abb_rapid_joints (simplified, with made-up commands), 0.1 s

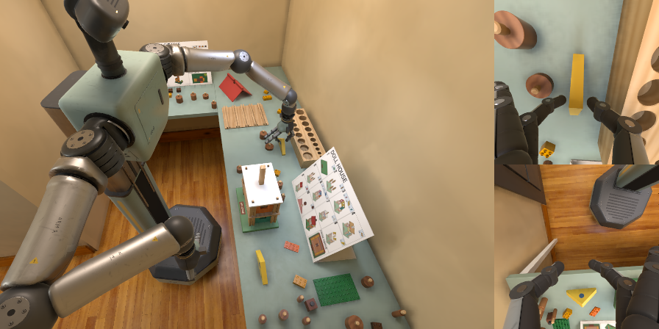R joints 98 86 -118 137 -76 -13 34, 299 -372 190, -1 0 -100, -26 97 1, 37, tips 0 -29 145, 23 102 129, 0 26 147, -23 101 131. L joints 82 33 -125 50 -53 19 -52, 626 401 62, 0 0 -100, 98 21 0, 32, tips 0 25 145, 23 -101 131, 0 -24 146, -23 -103 129. Torso joints 844. Base. Camera 489 -596 1035, -4 63 -78, 100 9 2
T_ROB_R: MoveAbsJ [98.4,86.3,-117.6,137.3,-76.4,-13.3,34.4], v10, fine, tool0;
T_ROB_R: g_MoveTo 37.3;
T_ROB_R: Set_thumb [0.0,-28.6,145.1];
T_ROB_R: Set_index [23.0,102.5,129.3];
T_ROB_R: Set_middle [0.0,26.3,146.6];
T_ROB_R: Set_ring [-23.0,100.6,130.9];
T_ROB_L: MoveAbsJ [81.8,32.7,-125.2,49.5,-53.3,18.7,-52.5], v10, fine, tool0;
T_ROB_L: g_MoveTo 31.6;
T_ROB_L: Set_thumb [0.0,25.3,144.5];
T_ROB_L: Set_index [23.0,-100.9,130.7];
T_ROB_L: Set_middle [0.0,-24.0,146.4];
T_ROB_L: Set_ring [-23.0,-102.8,129.0];
Set_torso [844.0];
Set_base [0.0,0.0,0.0];

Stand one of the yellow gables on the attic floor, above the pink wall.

T_ROB_R: Set_thumb [0.0,-28.3,145.0];
T_ROB_R: Set_index [23.0,102.6,129.5];
T_ROB_R: Set_middle [0.0,26.5,146.5];
T_ROB_R: Set_ring [-23.0,103.1,128.3];
T_ROB_L: MoveAbsJ [81.8,32.7,-125.2,49.6,-53.3,18.6,-52.4], v10, fine, tool0;
T_ROB_L: g_MoveTo 27.6;
T_ROB_L: Set_thumb [0.0,22.3,144.5];
T_ROB_L: Set_index [23.0,-103.1,128.5];
T_ROB_L: Set_middle [0.0,-21.0,146.4];
T_ROB_L: Set_ring [-23.0,-102.9,129.3];
